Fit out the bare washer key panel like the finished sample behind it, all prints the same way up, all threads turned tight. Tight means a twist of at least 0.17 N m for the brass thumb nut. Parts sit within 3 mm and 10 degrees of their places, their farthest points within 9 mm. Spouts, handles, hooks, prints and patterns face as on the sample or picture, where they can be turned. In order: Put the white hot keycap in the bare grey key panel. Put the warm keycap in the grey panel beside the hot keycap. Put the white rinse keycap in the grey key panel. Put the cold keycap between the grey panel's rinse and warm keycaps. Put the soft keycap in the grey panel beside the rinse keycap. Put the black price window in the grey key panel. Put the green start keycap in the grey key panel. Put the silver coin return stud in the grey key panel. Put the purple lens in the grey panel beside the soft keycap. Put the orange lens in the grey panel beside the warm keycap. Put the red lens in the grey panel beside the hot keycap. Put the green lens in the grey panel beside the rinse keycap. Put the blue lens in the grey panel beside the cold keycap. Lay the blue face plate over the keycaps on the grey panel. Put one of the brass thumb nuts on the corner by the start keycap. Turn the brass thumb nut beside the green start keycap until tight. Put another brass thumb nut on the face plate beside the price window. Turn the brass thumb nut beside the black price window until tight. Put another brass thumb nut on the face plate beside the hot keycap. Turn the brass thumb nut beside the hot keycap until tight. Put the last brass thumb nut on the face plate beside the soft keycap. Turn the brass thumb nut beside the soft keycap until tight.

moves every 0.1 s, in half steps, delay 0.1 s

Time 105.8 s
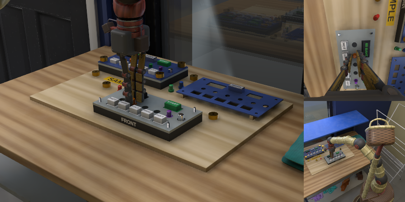C525 R483630541498600498565503576015e452515453

R482460547506436495510
R475474569506410492500
R471490583506392489500
R471496589507386486500
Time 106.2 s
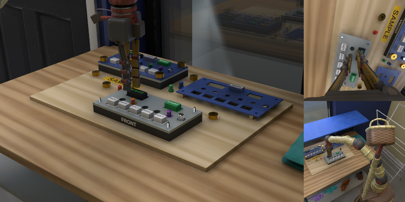C525 R480624552502600502522498597015e449518458

R470498587505384485500
R470500584504384483500
R473512576503398485500
R484530558501426489500
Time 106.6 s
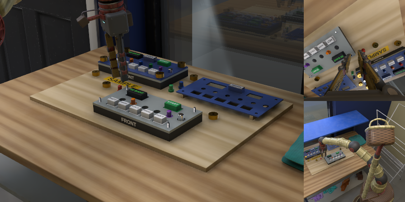C525 R474624570508599509445497584025e445526467

R493538535499456493500
R500532516500480497500
R500516503501494502500
R500504497
